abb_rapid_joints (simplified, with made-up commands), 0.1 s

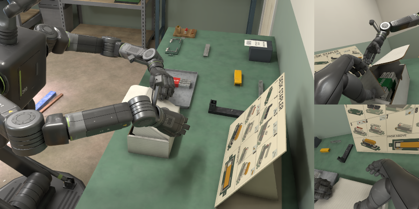R joints 105 35 -93 68 124 -50 45, 654 -70 147, -26 79 -55, 94 8 -34, 86, tips 15 -4 124, 21 97 125, 4 96 125, -12 97 121, -27 97 106. L joints 69 47 -56 93 128 -33 -39, 577 85 115, 11 -73 -67, -53 53 -66, 45, tips 15 -17 125, 21 -78 125, 4 -77 125, -12 -78 122, -28 -80 110. Torso joints 172. Base. Camera 819 -1027 845, -18 81 -56, 98 22 1
T_ROB_R: MoveAbsJ [105.3,34.8,-92.7,67.6,123.8,-49.6,44.9], v10, fine, tool0;
T_ROB_R: g_MoveTo 85.5;
T_ROB_R: Set_thumb [15.0,-3.8,123.9];
T_ROB_R: Set_index [21.2,96.9,125.2];
T_ROB_R: Set_middle [4.1,96.4,125.1];
T_ROB_R: Set_ring [-12.3,97.3,121.4];
T_ROB_R: Set_little [-27.3,96.5,106.3];
T_ROB_L: MoveAbsJ [68.7,47.2,-56.4,92.9,128.0,-33.5,-38.8], v10, fine, tool0;
T_ROB_L: g_MoveTo 45.5;
T_ROB_L: Set_thumb [15.4,-17.0,124.7];
T_ROB_L: Set_index [21.1,-77.9,125.0];
T_ROB_L: Set_middle [4.2,-77.0,125.2];
T_ROB_L: Set_ring [-12.4,-78.0,121.6];
T_ROB_L: Set_little [-27.7,-79.7,109.6];
Set_torso [171.9];
Set_base [0.0,0.0,0.0];

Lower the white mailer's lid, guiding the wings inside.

T_ROB_R: MoveAbsJ [105.6,30.3,-94.6,63.4,124.4,-52.4,53.0], v200, fine, tool0;
T_ROB_R: g_MoveTo 86.0;
T_ROB_R: Set_thumb [15.1,-4.0,123.8];
T_ROB_R: Set_index [21.2,97.1,125.2];
T_ROB_R: Set_middle [3.9,95.9,125.1];
T_ROB_R: Set_ring [-12.2,97.6,121.1];
T_ROB_R: Set_little [-27.5,97.3,105.8];
T_ROB_L: MoveAbsJ [68.7,47.2,-56.5,92.9,128.0,-33.4,-38.8], v20, fine, tool0;
T_ROB_L: g_MoveTo 43.4;
T_ROB_L: Set_thumb [15.8,-18.0,124.3];
T_ROB_L: Set_index [21.1,-75.4,125.4];
T_ROB_L: Set_middle [4.3,-76.8,125.1];
T_ROB_L: Set_ring [-12.4,-78.1,121.6];
T_ROB_L: Set_little [-27.7,-79.8,109.6];
